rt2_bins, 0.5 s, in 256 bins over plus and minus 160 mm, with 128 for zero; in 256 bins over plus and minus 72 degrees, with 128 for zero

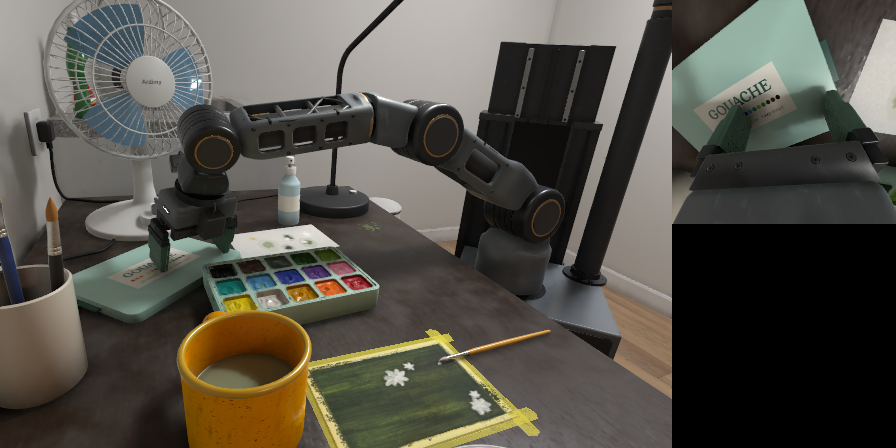R 489 -473 30, -11 -31 -94, -94 34 0, 92. Camera 936 -61 298, -87 -34 -35, -39 92 7

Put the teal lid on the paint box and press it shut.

0 127 128 142 127 128 128 86
